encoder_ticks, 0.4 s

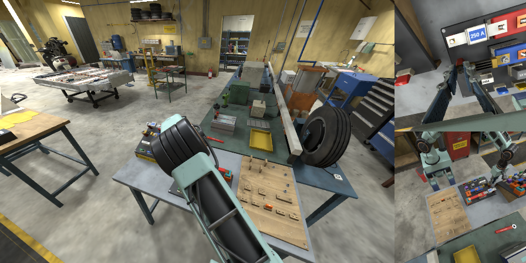R joints -66 53 -34 76 31 61 27, 444 434 84, 0 0 -100, 2 -100 0, 17. Torso joints 400. Base. Camera 2 167 692, 75 30 -59, 37 -93 0
1293,2649,1658,2910,2403,2739,2350,17,400,0,0,2048

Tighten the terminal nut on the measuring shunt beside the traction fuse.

1323,2625,1718,2907,2341,2734,2124,23,400,0,0,2048
